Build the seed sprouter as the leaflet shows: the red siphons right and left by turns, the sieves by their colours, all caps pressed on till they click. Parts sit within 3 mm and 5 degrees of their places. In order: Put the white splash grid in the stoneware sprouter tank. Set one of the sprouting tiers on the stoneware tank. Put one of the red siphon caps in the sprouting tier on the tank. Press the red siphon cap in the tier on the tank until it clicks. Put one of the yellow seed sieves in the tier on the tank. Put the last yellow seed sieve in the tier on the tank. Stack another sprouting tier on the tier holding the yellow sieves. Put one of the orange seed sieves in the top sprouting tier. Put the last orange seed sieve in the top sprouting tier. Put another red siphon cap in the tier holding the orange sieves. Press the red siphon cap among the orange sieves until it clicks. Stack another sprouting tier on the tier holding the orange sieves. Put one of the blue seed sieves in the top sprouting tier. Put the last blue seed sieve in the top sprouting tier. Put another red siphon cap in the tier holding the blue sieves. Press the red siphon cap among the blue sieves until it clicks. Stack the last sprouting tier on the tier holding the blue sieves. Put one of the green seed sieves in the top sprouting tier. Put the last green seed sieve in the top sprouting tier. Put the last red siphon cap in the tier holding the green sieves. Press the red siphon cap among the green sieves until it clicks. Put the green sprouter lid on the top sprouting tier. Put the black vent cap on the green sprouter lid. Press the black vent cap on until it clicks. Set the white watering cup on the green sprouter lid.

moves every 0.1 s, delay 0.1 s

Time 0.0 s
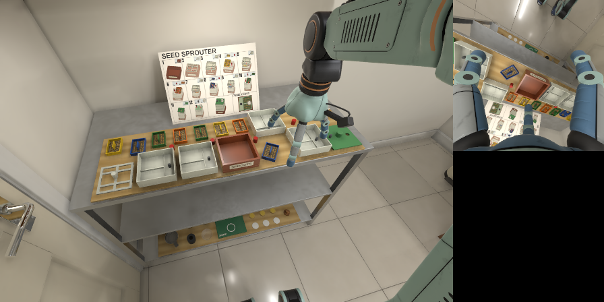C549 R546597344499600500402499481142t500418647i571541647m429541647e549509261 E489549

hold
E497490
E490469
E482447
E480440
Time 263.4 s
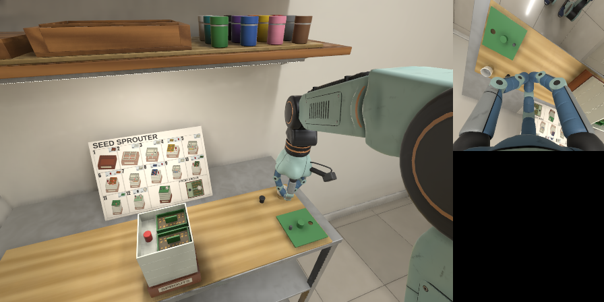C534 R544608355500600501405500469000t500493647i507504647m494504647e546518272 E484534

hold
hold
R504506502
R509513503t500499499i500500499m500500499
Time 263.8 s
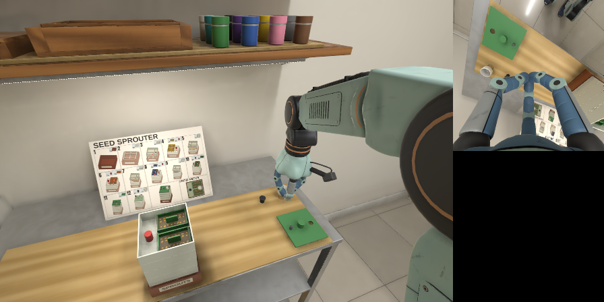C534 R544609355500600501405500469000t500493647i507504647m494504647e547518272 E484534

R517524506t500488500i509505500m490506500
R524534509500501500500t500480500i516509500m483510500
R530542512
R532544512500501500500
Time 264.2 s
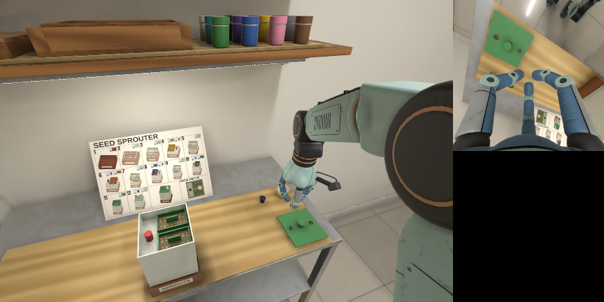C534 R552620358500600500405500470024t500478647i516510646m483510647e548520278 E484534

R531542511t500497500
R527538510
R519528507
R512517504t500501500m500499500
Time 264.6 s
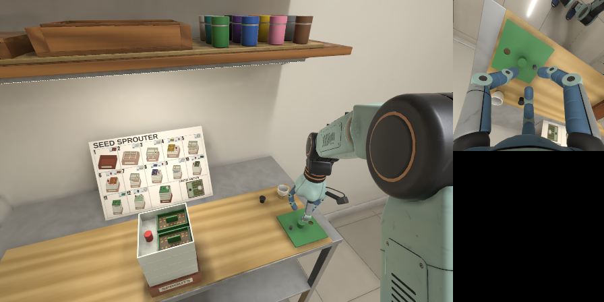C534 R565638363499600500404499471038t500473647i523513647m477514647e553526290 E484534

R505507502m501499500
hold
hold
hold
hold
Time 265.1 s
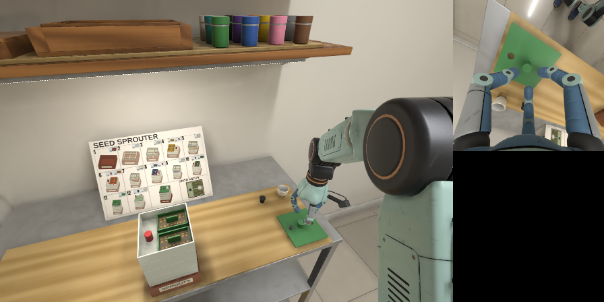C534 R567641364500600500404500471037t500474647i523513647m478513647e554528293 E484534

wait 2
R500505501
R500511503
R500518504
R499523503
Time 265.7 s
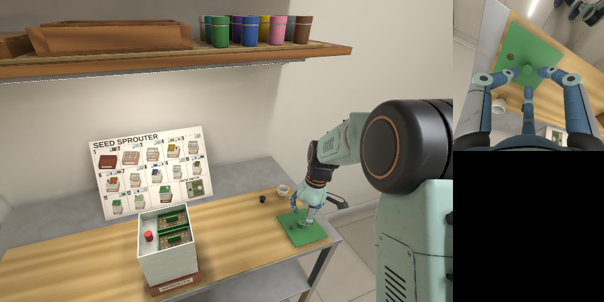C534 R567644364500600500404500471037t500474647i523513647m478513647e554530295 E484534

R499523501
R500517501500499500500
R500513500
R500509500
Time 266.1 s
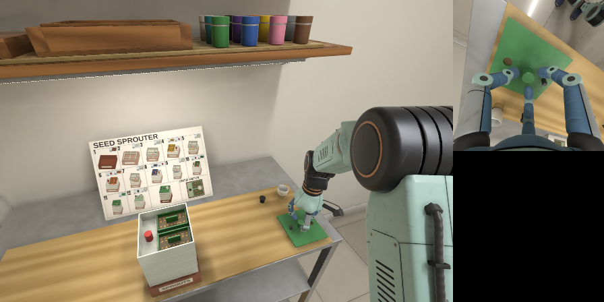C534 R567653365500600500405500470037t500474647i523513647m478513647e555533300 E484534

R500505499
hold
R500500500
Rt500505500i495497500m505497500
hold
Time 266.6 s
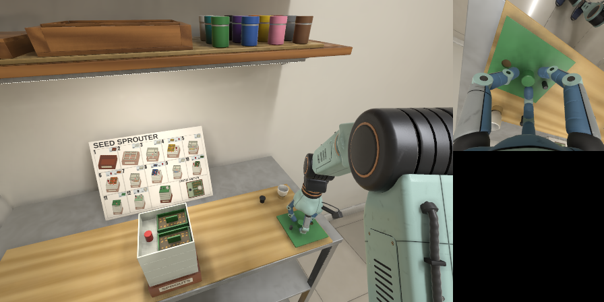C534 R567655365500600500405500470037t500474647i523513647m478513647e555534301 E484534

Rt500505500m505497500
Rt500505500i495497500m505497499
Rt500505500i495497500m505497499
Rt500505500i495497500m505497500
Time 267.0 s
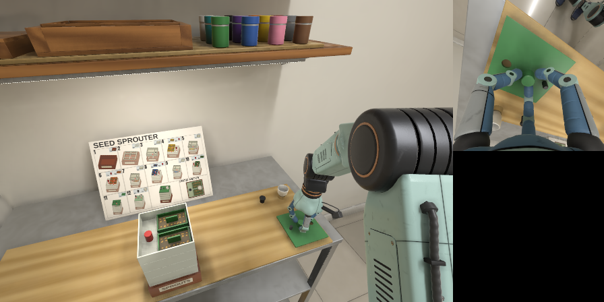C534 R567655365500600500405500470024t500480647i518510647m483510647e555534301 E484534

Rt500501500i499499500m501499500
Rt500508496i489494494m511493494
Rt500516492i480488487m520488487
Rt500522488i473485481m527484481
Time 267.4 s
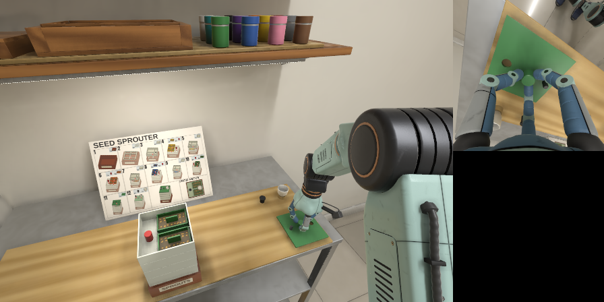C534 R567655365500600500405500470019t500482647i515509647m485509647e555534301 E484534

Ri475485482
Rt500518490i478487485m523486484
R500499500t500514493i482490490m518489489
R500494500
R500486500
R500474500i482490489
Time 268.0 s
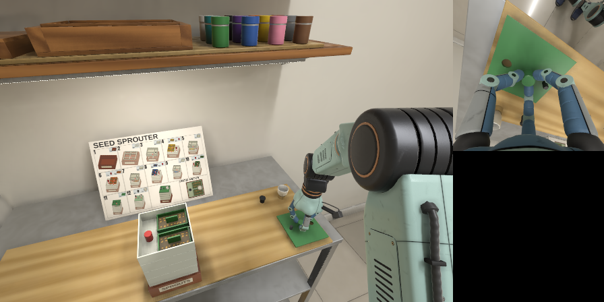C534 R567654365500600500405500470018t500483646i514508646m486509646e555534300 E484534

R500466500
R500470500t500516492i480488487m521487487
R500480500t500518490i477487485m523486484
R500490500t500520489i475485483m525484482
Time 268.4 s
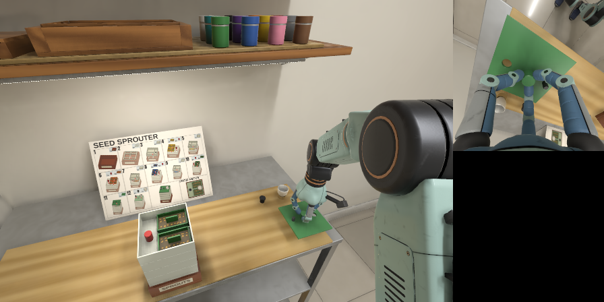C534 R567642365500600500405500470018t500483646i514508646m486509646e554529295 E484534

hold
hold
Ri475486483
R499499500
R495496499
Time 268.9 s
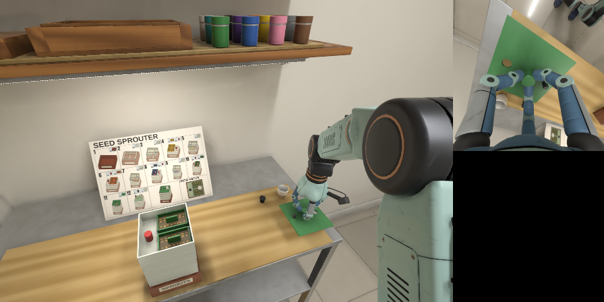C534 R567639365500600500405500470017t500483646i514508646m486509646e554529293 E484534

R488491497
R476484494
R466477492
R458473490
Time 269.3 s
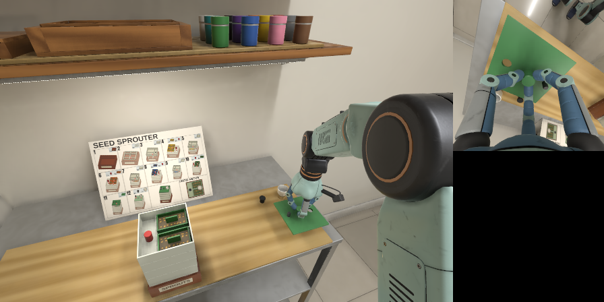C534 R559634363500600500405500470017t500483646i514508646m486509646e552527290 E484534

R454470489
R453469489
R455470489
R454470489500500500500
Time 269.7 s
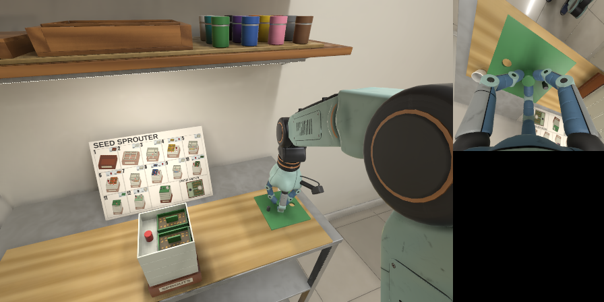C534 R540621359500600500405500470017t500483646i514508646m486509646e546521281 E484534

R454470489
R452471489
R452473489
R450476488
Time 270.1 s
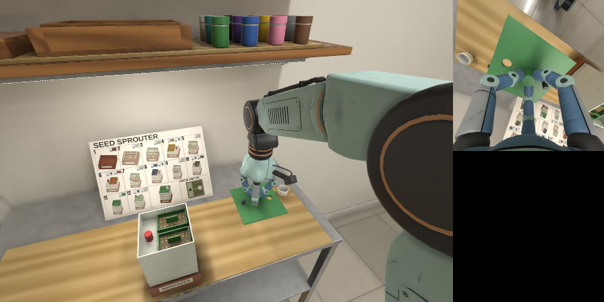C534 R519608353501600500405501470017t500483646i514508646m486509646e542519274 E484534

R449480488
R447486487
R447490487
R446494487
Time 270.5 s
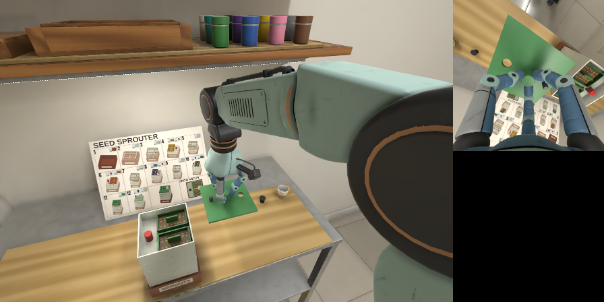C534 R497601348501600500405501470017t500483646i514508646m486509646e538519273 E484534

R445498487
R450500488
R455500489
R467500492
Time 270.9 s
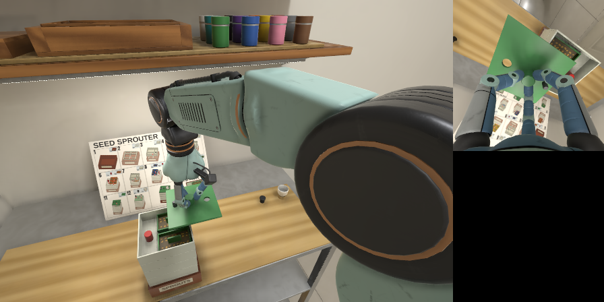C534 R474600342501600500405501470017t500483646i514509646m486509646e530522276 E484534

R479500495
R492500498
R498500500
hold
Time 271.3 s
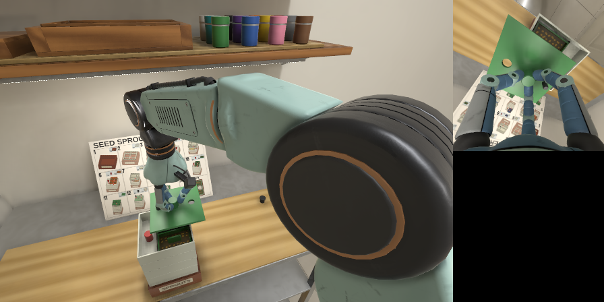C534 R466600341501600500405501470017t500483646i514509646m486509646e525524278 E484534

hold
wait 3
R497500493500500499500
R493501486500499498500
R488502478499498498500
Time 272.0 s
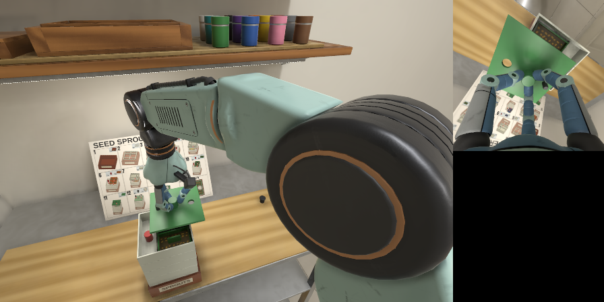C534 R466600340501600500405501469017t500483646i514509646m486509646e524524277 E484534

R486504476498498498500i476485484
R491508483499499498500
R497511494499500498500
R499510499
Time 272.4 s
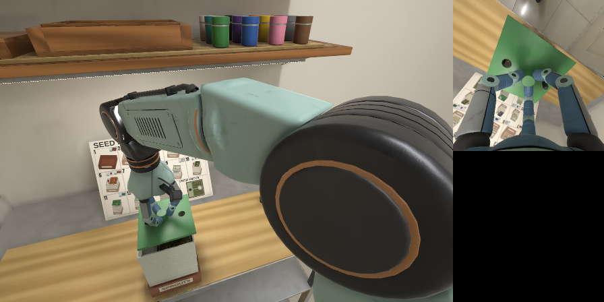C534 R461601331504600499406503467017t500483646i514508646m486509646e523524275 E484534

R499506501
R499502501
R498501501
R497501501
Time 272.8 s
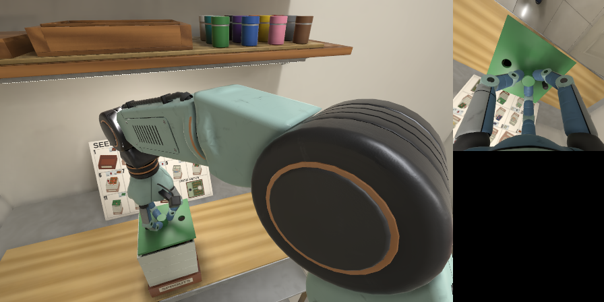C534 R461605331505600498406504467017t500483646i514508646m486509646e522524276 E484534

R497501502
R499502501501500501500
R501503499502500503500
R502503499502500504500
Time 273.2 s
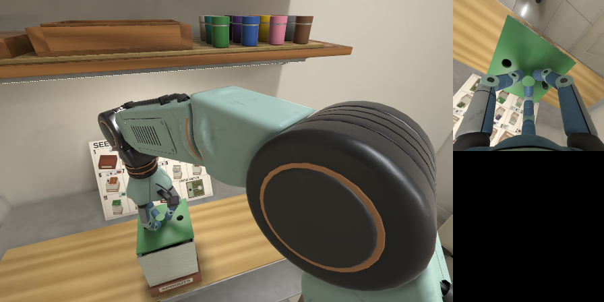C534 R460606331505600498406504467017t500483646i514508646m486509646e521525277 E484534

R502502499
R501501500501500501500
R500501500t500515492i481489488m520488487
Rt500505498i493496497m507496497
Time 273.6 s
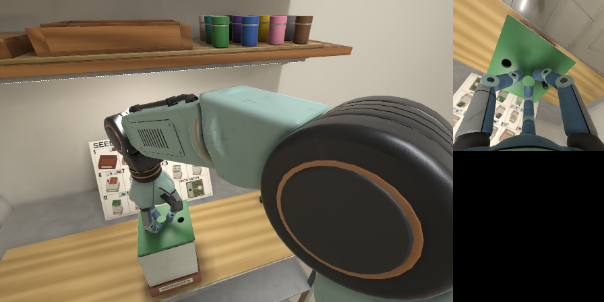C534 R460607331501600500405501468017t500483646i514508646m486509646e523523275 E484534

Rt500499500i501500500m499500500
Rt500497500i503501500m498501500
Rt500495500i504502500m496502500
hold
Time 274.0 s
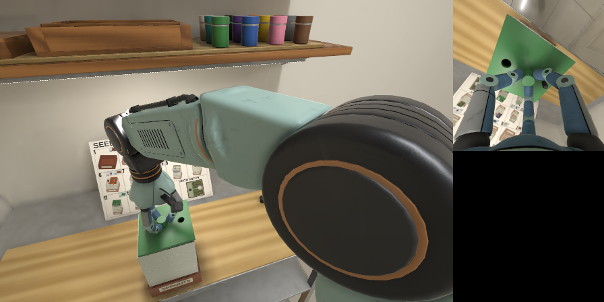C534 R460607331501600501405501468022t500481646i516509647m484510647e523523275 E484534

Rt500498500i503502500
hold
hold
Rt500499500m499500500
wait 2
R500500500500499498500
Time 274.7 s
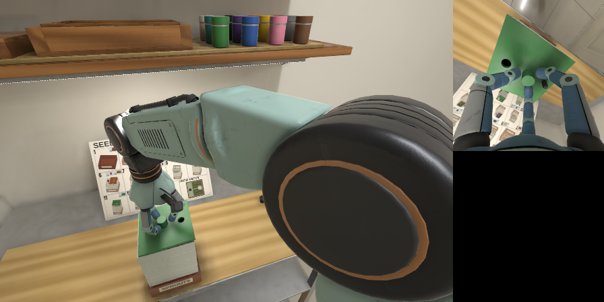C534 R460607331501600501405501468030t500477646i520511647m480511647e523523275 E484534

R500500500500499496500t500505500i496498500m505497500
hold
Ri496498500m505497499
Rt500505500i496497500m506497499
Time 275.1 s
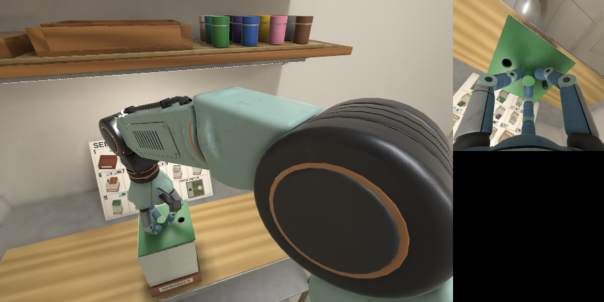C534 R460607331504600501406504467023t500480647i517510647m483509647e522524276 E484534

Rt500499500i496497500m501500499
Rt500503499i496498498m505497498
Rt500509495i488494493m512493493
Rt500513494i486492491m516491491
Rt500511495
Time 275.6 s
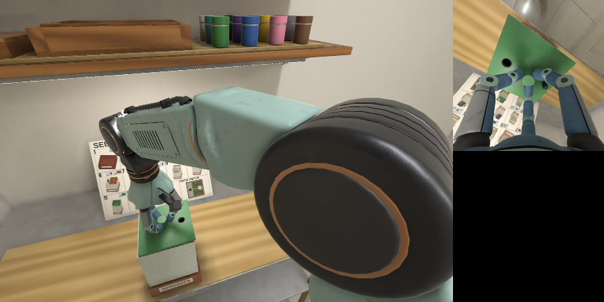C534 R460607331504600501406504467019t500482646i515509646m485508646e522524276 E484534

R500500500i487493493
hold
R500499500m514492492
hold
R499499500
R498499499
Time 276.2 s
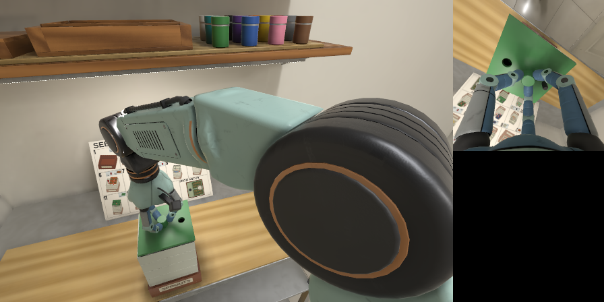C534 R460607331504600501406504467019t500482646i515508646m485508646e522524276 E484534

R498499499
R498499499
hold
R500500500
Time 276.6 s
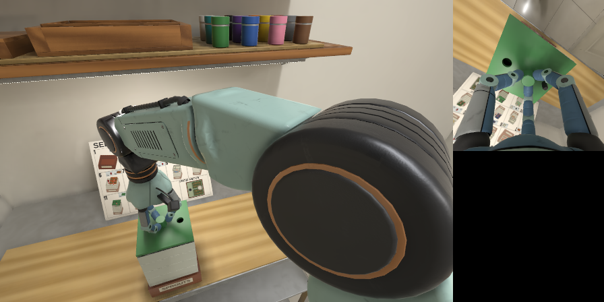C534 R460606331504600501406504467019t500482646i515509646m485508646e522524276 E484534

R501502500500500502500
R502503501499500504500
hold
R500501500500500501500
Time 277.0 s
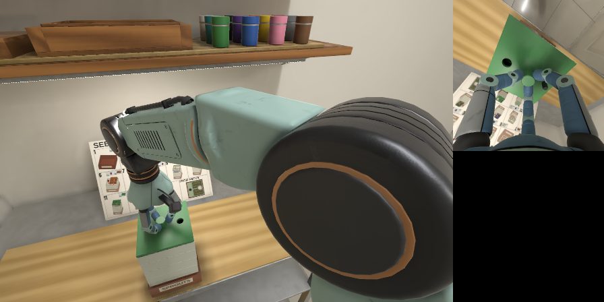C534 R460607331501600500406501467019t500482646i515509646m485508646e523524275 E484534

hold
Rt500508497i491494495m511493495
Rt500503499i497498499m504498499
Rt500499500i501501500m499501500
Rt500497500i503502500m497502500
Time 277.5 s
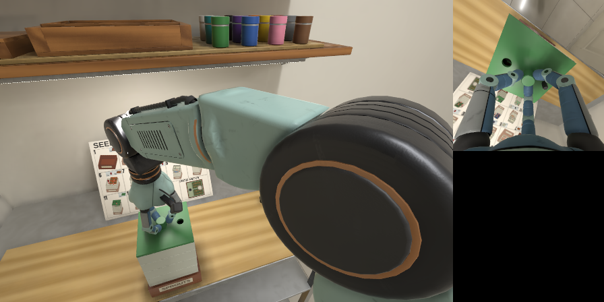C534 R460607331501600500406501467020t500481646i515509646m484509647e523523275 E484534

Rt500496500i503502500
hold
Ri502501500m498501500
Ri502501500m498501500
Rm498501500
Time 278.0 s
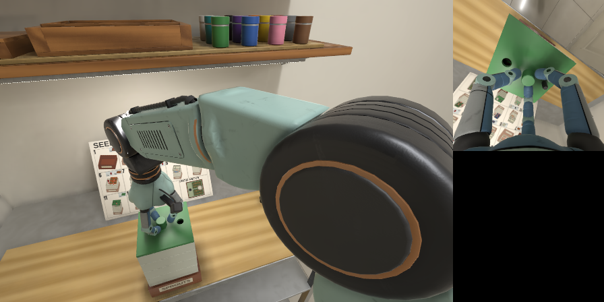C534 R460607331501600500406501467028t500477646i519511646m481511647e523523275 E484534

hold
Rm499501500
Rt500499500
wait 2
R500494500
R501486500t500497500i503502500m498501500
R504477502500501500500
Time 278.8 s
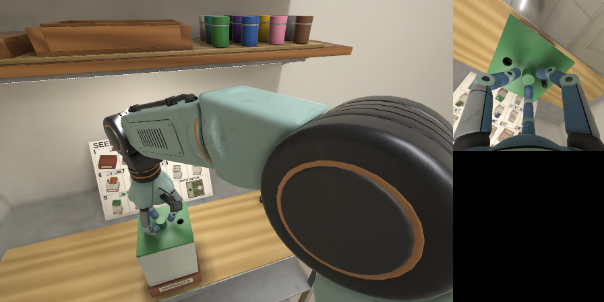C534 R460606331501600500406501467031t500476646i520512646m479512647e523523275 E484534

R509472507500503500500m498501500
R522479518500507500500
R535490529500511500500
R542503534500513500500
